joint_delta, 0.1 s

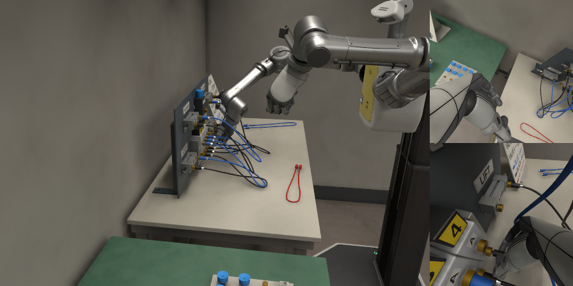R joints 87 29 -105 63 -105 60 -12, 762 -94 78, 49 37 -79, 0 -91 -42, 0, tips 18 39 122, 19 61 123, 7 49 67, -11 46 60. L joints 45 117 -46 87 -46 80 -133, 457 503 463, -12 -74 -66, -60 -48 64, 12, tips 16 -31 122, 18 -71 124, 7 -47 80, -11 -43 71. Torso joints 743. Base. Camera 471 1555 759, 16 -91 -37, -99 -17 0

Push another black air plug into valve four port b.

R496493505473507497478500t503528486i506473482m500500500r500500500 L500495503496496503503501t500500500i500500500m500499500r500500500 B500500500
